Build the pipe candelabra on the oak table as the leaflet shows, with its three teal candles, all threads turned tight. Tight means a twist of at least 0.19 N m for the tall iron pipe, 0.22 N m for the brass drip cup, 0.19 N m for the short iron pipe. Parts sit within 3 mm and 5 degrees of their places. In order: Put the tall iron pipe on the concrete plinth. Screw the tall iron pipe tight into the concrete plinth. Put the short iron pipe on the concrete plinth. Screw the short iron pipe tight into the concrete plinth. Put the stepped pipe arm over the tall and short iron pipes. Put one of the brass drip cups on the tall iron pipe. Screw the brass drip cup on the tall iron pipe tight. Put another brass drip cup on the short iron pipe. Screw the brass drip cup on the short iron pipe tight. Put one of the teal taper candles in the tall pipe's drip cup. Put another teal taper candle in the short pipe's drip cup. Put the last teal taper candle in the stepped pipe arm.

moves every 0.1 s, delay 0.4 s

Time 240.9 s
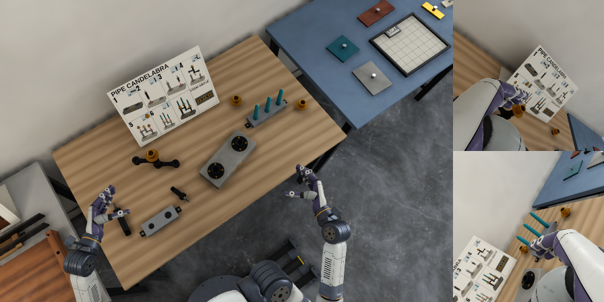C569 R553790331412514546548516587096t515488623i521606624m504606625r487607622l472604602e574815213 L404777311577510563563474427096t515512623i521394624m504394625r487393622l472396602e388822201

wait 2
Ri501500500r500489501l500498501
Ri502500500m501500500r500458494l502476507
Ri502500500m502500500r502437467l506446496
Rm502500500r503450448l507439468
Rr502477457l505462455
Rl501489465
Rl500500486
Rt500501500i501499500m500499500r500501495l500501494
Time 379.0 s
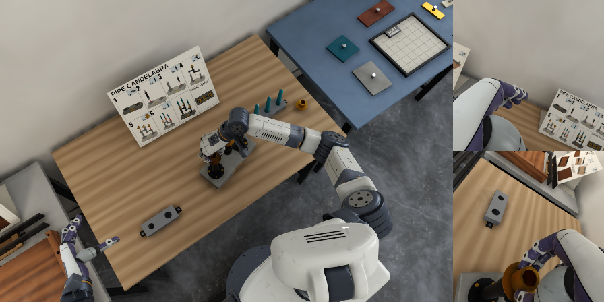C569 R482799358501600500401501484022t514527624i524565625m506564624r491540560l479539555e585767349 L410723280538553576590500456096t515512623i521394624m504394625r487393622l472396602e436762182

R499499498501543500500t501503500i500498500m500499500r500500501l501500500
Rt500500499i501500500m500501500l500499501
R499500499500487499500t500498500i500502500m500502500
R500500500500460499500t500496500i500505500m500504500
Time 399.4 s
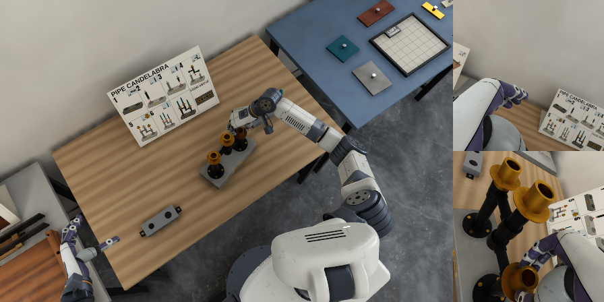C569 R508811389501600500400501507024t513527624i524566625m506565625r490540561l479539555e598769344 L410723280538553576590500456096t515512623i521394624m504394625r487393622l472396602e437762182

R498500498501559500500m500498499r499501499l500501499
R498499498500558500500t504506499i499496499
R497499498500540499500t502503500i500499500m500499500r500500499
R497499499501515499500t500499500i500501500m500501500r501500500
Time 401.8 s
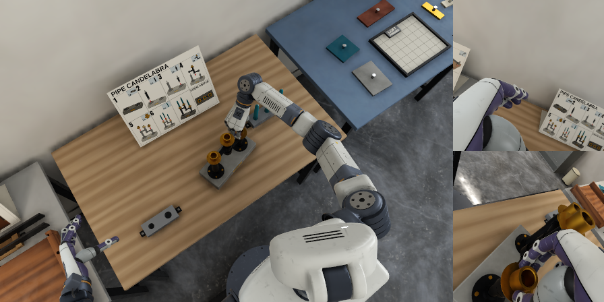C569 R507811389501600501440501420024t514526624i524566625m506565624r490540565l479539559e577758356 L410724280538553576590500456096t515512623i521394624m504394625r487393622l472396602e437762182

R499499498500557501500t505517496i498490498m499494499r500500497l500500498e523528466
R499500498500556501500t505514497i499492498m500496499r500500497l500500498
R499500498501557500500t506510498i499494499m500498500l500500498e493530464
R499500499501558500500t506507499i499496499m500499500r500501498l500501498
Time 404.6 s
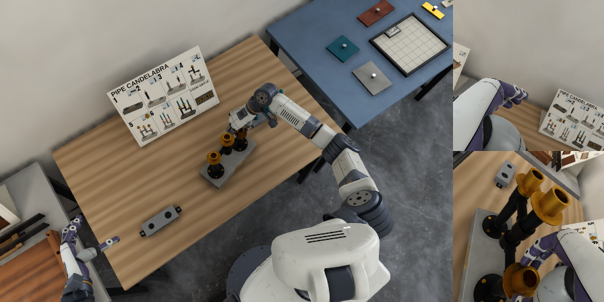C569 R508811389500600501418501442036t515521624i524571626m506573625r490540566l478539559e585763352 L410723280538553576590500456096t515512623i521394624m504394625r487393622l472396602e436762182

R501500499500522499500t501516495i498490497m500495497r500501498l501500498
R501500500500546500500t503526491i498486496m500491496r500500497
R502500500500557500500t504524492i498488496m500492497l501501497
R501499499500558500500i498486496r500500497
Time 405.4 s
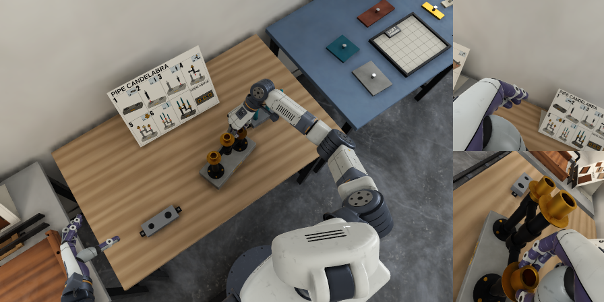C569 R508811389501600500407501463022t512528624i524565625m506565623r491540563l479540556e590766349 L410723280538553576590500456096t515512623i521394624m504394625r487393622l472396602e437762182

R498500498500556500500t506511498i499492498m500499500r500501497l500501498
R498500498500558500500t506509498i499493498l500501498e475529466
R498500498501559500500t506508499i499494499m500500499r499501498l500501498
R498500499501559500500t506507499i499495499m500501500
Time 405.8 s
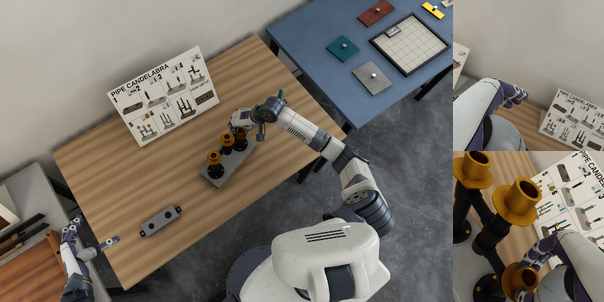C569 R508811389501600500409501541023t513527624i524565626m506565624r491540559l479540554e599774339 L410723280538553576590500456096t515512623i521394624m504394625r487393622l472396602e437762182

R498499499501544500500t502503499i499497499m500500501
R498499499501520499500t498500500i500501500m500499501r501500501l500499501
R499500500500491499500t497497500i500503500m500501500
R500501500500463499500t499496500i500505500m500503499
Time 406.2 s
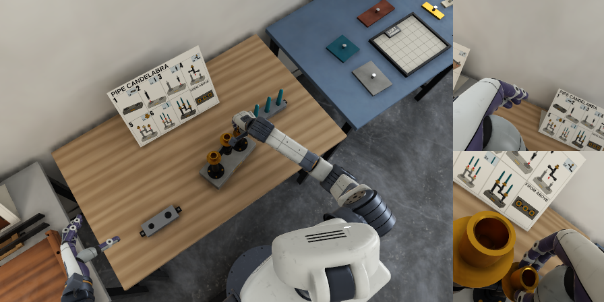C569 R508811389499600499471501596024t515526625i524565626m506566624r490541557l478542552e585785325 L410723280538553576590500456096t515512623i521394624m504394625r487393622l472396602e437762182

R501500500500446500500t500494500i500507500m500506499r500500502l500500502
R501499500500442500500t501496500m500505500r500498503l501498503
R500499501500443501500t501498500r499499506l501498503
R500500501499444501500t501500500l501498503
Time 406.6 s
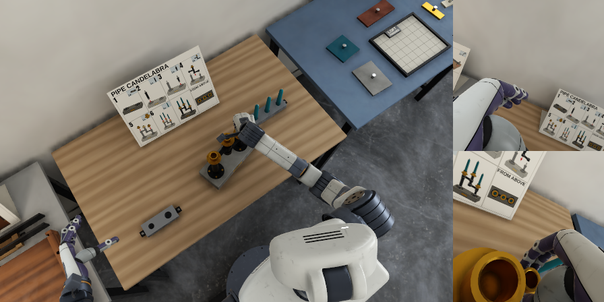C569 R507811388501600500463500593029t513524624i524568626m506568625r491541558l478541552e586784326 L410724280538553576590500456096t515512623i521394624m504394625r487393622l472396602e437762182

R500500501499446501500l500500502
R500499501499446501500r500500502l500500502e488479527
R500499501499447501500m500500501r500500502l500500502
R499499500499443501500
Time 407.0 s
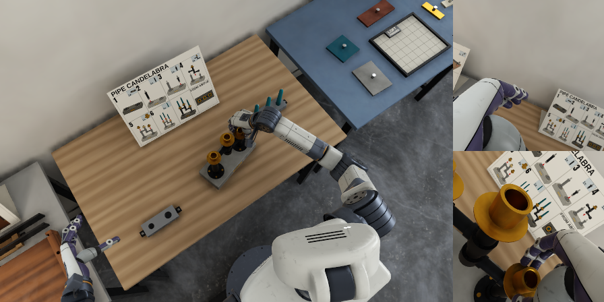C569 R507811388501600500403501525038t514520624i524573626m506573625r490540564l479538557e599773339 L410723280538553576590500456096t515512623i521394624m504394625r487393622l472396602e437762182

R499499500499442500500t501505500i500494500m500496500l500500502
R499499500499441500500m500495500
R499498500499448500500t500505500i500494500m500495500
R499498500499469500500t500504500i500496500m500495500
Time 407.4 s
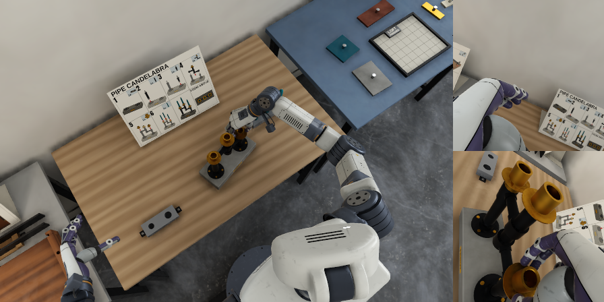C569 R508811389501600501410501457038t514520624i524573626m506573625r490540566l479538559e590764351 L410723280538553576590500456096t515512623i521394624m504394625r487393622l472396602e436762182

R500499499500497500500t500505499i499496499m500498499l500501499
R501500499500527499500t501516495i498491497m500494497r500501498l501501498
R502501500500549499500t502524492i498489496m500492496r500500497l501500497
R501500500500558500500t504521493m500494497r500500497l501500497
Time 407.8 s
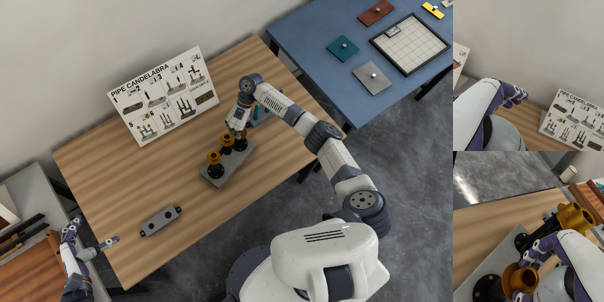C569 R507811389500600500458500409027t515525625i524567626m506567625r490540566l478539560e571755357 L410724280538553576590500456096t515512623i521394624m504394625r487393622l472396602e436762182

R501499499500558500500t506521494i499488497m500493498r500500497
R500499498500557501500r500500497l501500498e540521474
R499500498500558501500t506519495i498488497r500500497l500500498e525527467
R499500498500556500500t507517495i498490497m500494498r500500497l500500498e510529465
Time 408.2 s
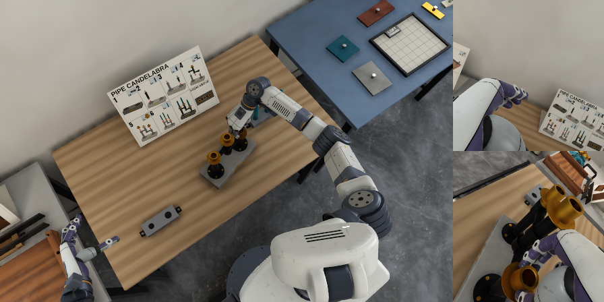C569 R507811389501600500414501448022t512528623i524566625m506565624r490540563l479539557e587763352 L410723280538553576590500456096t515512623i521394624m504394625r487393622l472396602e436762182

R499500497501556500500t507512497i498493498m500497499l500500498
R498500498501557500500t507510498i498494499m500498500r500501497l500501498
R498500498500559500500t506508499i499495499m500499500l500501498
R498500498500560500500t506508499
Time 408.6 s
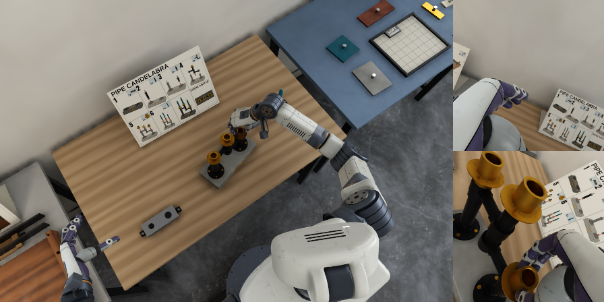C569 R508811389501600499404501529022t512528624i524565625m506564624r490540560l479539554e598774339 L410723280538553576590500456096t515512623i521394624m504394625r487393622l472396602e436762182

R497500498501557499500t504506499i499496499
R497500499501535499500t501502500i499499500m500499500
R497500499501509499500t500499500i500501500m500501500r500500501l500500501
R498500500500478500500t500497500i500503500m500503500
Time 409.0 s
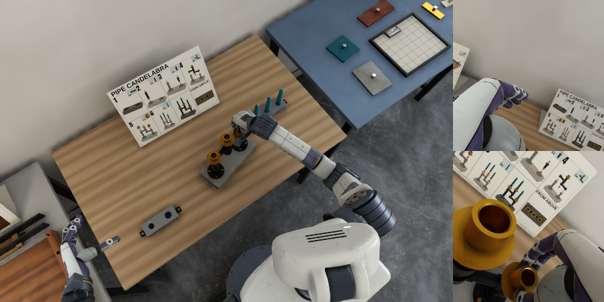C569 R508811389499600499459501591024t514527624i524566626m506565625r490541557l479540552e587784326 L410723280538553576590500456096t515512623i521394624m504394625r487393622l472396602e436762182

R499500500500455500500t500496500i500505500m500504500
R501500500500444500500t501494500i500507500m500506500r500500502l500500502
R501500500500446500500t501497499i500504499l500500503
R500499501500466501500m500503500r499501504l500499503
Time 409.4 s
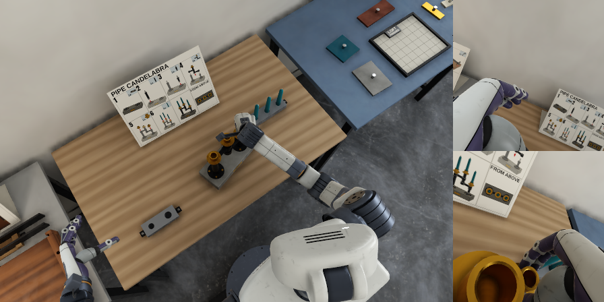C569 R507811388500600500474500597028t514524625i524567626m506568625r491541558l478540552e582786323 L410724279538553576590500456096t515512623i521394624m504394625r487393622l472396602e436762182

R499499501500486501500t501500500r500500504l500500502
Rr500500504l500500502
Rr500500502
Rr500500502l500500502
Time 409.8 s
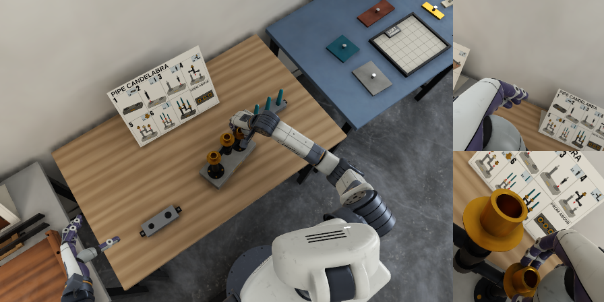C569 R508811389500600500417500556038t515520624i524573625m506573625r490541561l478540556e597778334 L410723280538553576590500456096t515512623i521394624m504394625r487393622l472396602e436762182

Rr500500502
R501501500
Rl501499502
hold
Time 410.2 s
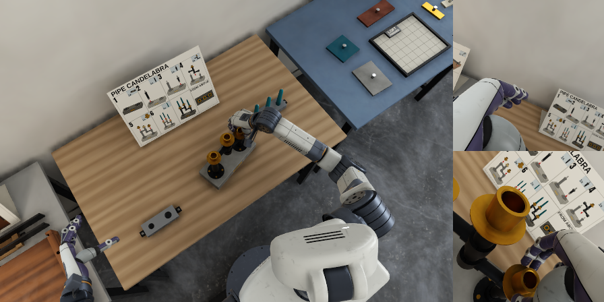C569 R507811388500600500417500556038t515520624i524573625m506573625r490541564l478540557e597777335 L410723279538553576590500456096t515512623i521394624m504394625r487393622l472396602e436762182

hold
hold
hold
R500500500500477500500
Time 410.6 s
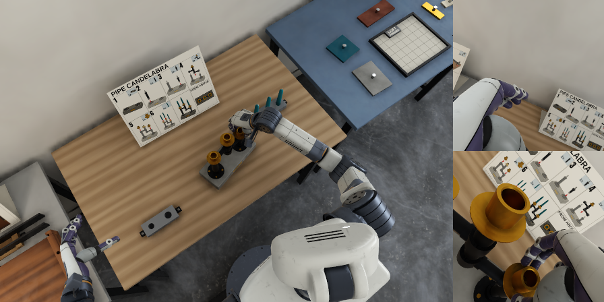C569 R507811388500600500417500556038t515520624i524573625m506573625r490541566l479539560e598778334 L410723280538553576590500456096t515512623i521394624m504394625r487393622l472396602e436762182

R500500500499454500500e504478527
R502500502499445500500
R501500501500444500500
R500500501500443501500
R499499500499441501500t500504500i500498500m500497500
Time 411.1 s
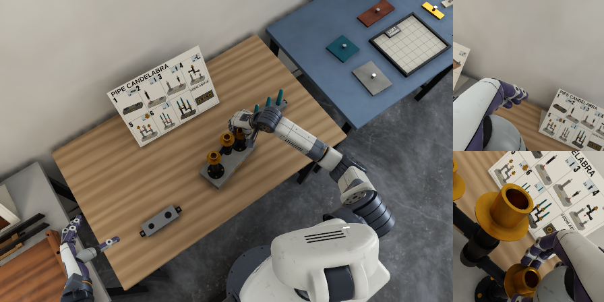C569 R507811388501600500406501535038t515520624i524573625m506573625r490541566l479539560e599773340 L410723279538553576590500456096t515512623i521394624m504394625r487393622l472396602e436762182

R498499499499440500500t500505500i500496500m500496500
R499499500499443500500t500505500m500496500
R500499500499461500500t500504500i500497500m500496500
Rt500504500i500497500m500496500
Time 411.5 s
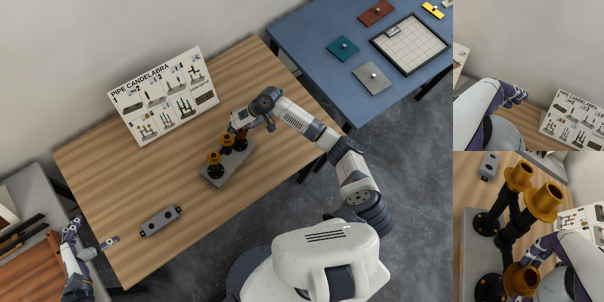C569 R508812389500600501411501455038t515520624i524573625m506573625r490541566l479539560e587763352 L410723280538553576590500456096t515512623i521394624m504394625r487393622l472396602e436762182

R501500499500516499500t500499500i500497501
R501500499500542499500t500504499i499500500m500499500
R502500499500555500500t501516496i499495499m500495498r500500498l500500498
R501500500500558501500t502526492i499490497m500490496r500500497l501500497
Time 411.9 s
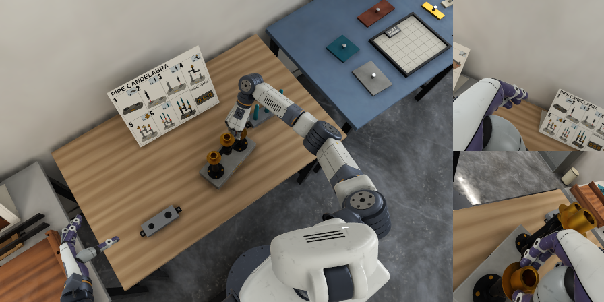C569 R507811389500600500458500409028t515525625i524569625m506568625r490541566l479539560e572756357 L410724280538553576590500456096t515512623i521394624m504394625r487393622l472396602e436762182

R500500499500558501500t504525492i499490497m499488495
R499499499500556500500i499489497m499487495r500500497l501501497e533519474
R499499499500554500500t504521493i499490497m499488495r500500497
R499500499501554501500t504519494i499491497m500489496l500500498e509522472
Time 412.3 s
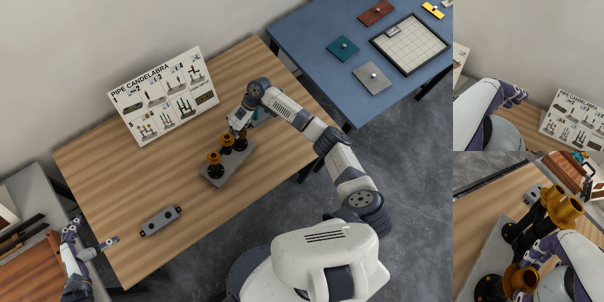C569 R508811389501600500414501449024t514527624i523567625m506567625r490541565l479539559e590765350 L410723280538553576590500456096t515512623i521394624m504394625r487393622l472396602e436762182

R499499499501555501500t504517495i498492498m500492497r500500497l500500498
R498499499501557500500t504516496i498493499m500493498l500500498
R498499499501560500500t504515496r500501497l500501498
R498499500501559500500t503514496i499493498l500501498
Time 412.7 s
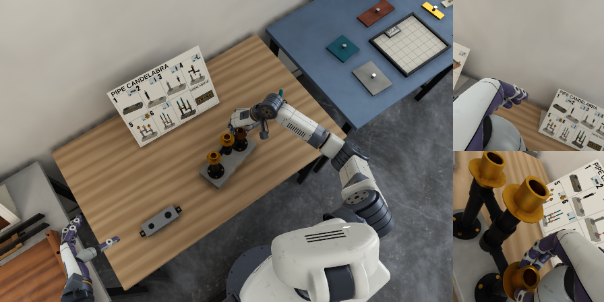C569 R508812389501600499404501528023t514528624i524566625m505565624r490541561l479540555e600773339 L410723280538553576590500456096t515512623i521394624m504394625r487393622l472396602e437762182

R499499500501549500500t502508498i499496499m500496499r500500499l500500499
R499499500501525500500t500501500i500500499m500499500r500499501l500499501
R499499500500497499500t500498500i500502500m500502500
R500500500500468499500t500497500i500504500m500504500
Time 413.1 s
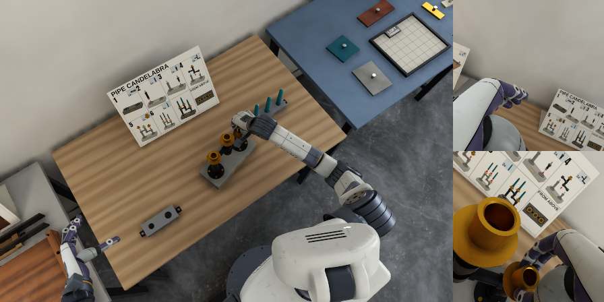C569 R508811388500600499457501590023t515528624i524567626m505566625r491541558l479540553e586784326 L410723280538553576590500456096t515512623i521394624m504394625r487393622l472396602e436762182

R500500500500449500500t501494499i500506500m500506499r500500502l500500502
R501500500500442501500t501495500m501505500l500500503
R500499501500442501500t501497500r500500502l500500503
R500500501500444501500r500500502l500500503
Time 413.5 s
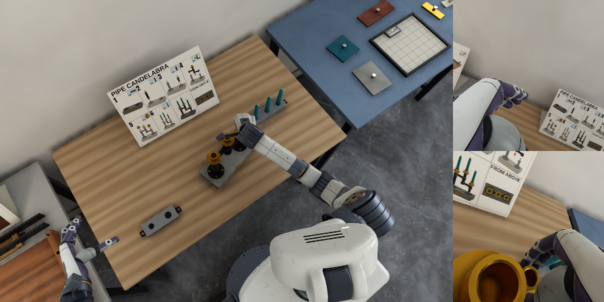C569 R507811388500600499476501597027t514525624i524568625m505568625r491540559l479540553e586784326 L410724280538553576590500456096t515512623i521394624m504394625r487393622l472396602e436762182

R500500501499446501500e504474530
R501499501499446501500r499500502
R500499501499446501500r499500502l501500502
R500500501499445500500
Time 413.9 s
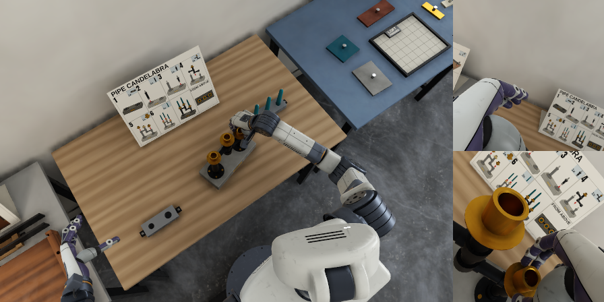C569 R508811388501600500412501548038t515520624i524573625m506573625r491540561l478539556e600773339 L410723280538553576590500456096t515512623i521394624m504394625r487393622l472396602e437762182

R499500500499442500500t500504500i500496500m500495500r500500503
R499499500499440500500
R499499500499445500500t500504500m500495500
R499498499499465500500t500504500i500496500m500496500
